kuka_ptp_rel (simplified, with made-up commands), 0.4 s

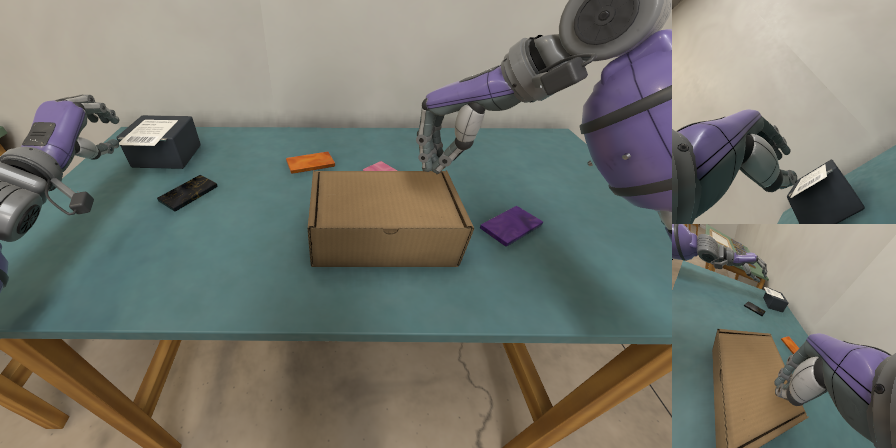R joints 92 34 -29 95 72 -90 -6, 582 -138 146, 2 9 -100, 67 73 8, 0, tips 15 42 123, 21 52 125, 4 49 125, -12 51 122. L joints 62 49 -18 82 17 -6 35, 716 395 128, 86 -3 -50, -50 2 -87, 26, tips 15 -27 125, 21 -67 125, 4 -68 125, -13 -68 121. Torso joints 358. Base. Head 0 42. Camera 191 0 384, 74 0 -67, 0 -100 0

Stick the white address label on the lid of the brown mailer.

R: PTP_REL {A1 0.02, A2 -0.04, A3 -0.03, A4 -0.07, A5 -0.02, A6 0.01, A7 -0.03}
L: PTP_REL {A1 0.35, A2 -0.81, A3 -0.50, A4 -1.67, A5 -0.33, A6 1.23, A7 -0.32}
